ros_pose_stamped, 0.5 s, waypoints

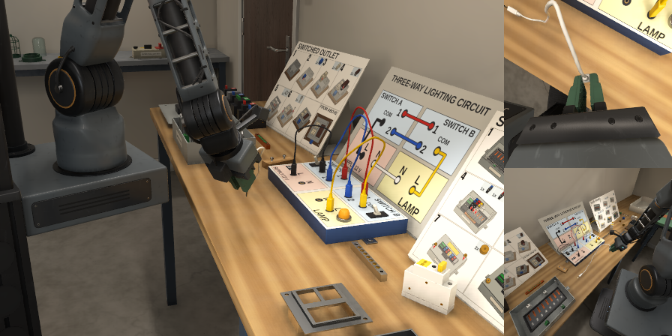R 276 -238 107, 53 21 -82, 35 -94 -2, 11. Base. Camera -266 -1045 492, 54 77 -35, 82 -57 1
pose: {position: {x: 0.2760, y: -0.2376, z: 0.1067}, orientation: {x: -0.940, y: -0.165, z: -0.293, w: 0.061}}
gripper: {position: 0.0107}
base: {forward: 0.0000, left: 0.0000, turn_left: 0.000}

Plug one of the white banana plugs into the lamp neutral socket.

pose: {position: {x: 0.3860, y: -0.2603, z: 0.1000}, orientation: {x: -0.945, y: 0.015, z: -0.328, w: -0.001}}
gripper: {position: 0.0005}
base: {forward: 0.0002, left: 0.0000, turn_left: 0.000}
